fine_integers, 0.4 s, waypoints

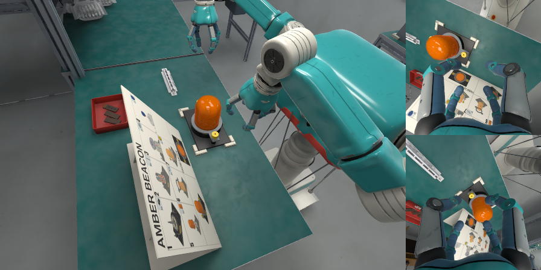R 415 -323 994, 2 23 -97, -8 97 23, 60, tips 0 -37 123, 36 0 123, 0 36 123, -36 0 123. L 447 -4 995, -2 -24 -97, -89 46 -9, 60, tips 0 37 123, 37 0 123, 0 -37 123, -37 0 123. Camera 733 271 1398, -30 -51 -81, -90 42 7
41533,-32293,99354,-1197,30880,3579,5971,0,-3678,12292,3632,0,12344,0,3632,12319,-3619,0,12293,44693,-364,99464,15397,-25561,2896,6005,0,3674,12303,3661,0,12293,0,-3672,12307,-3706,0,12307

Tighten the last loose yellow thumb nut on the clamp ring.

done
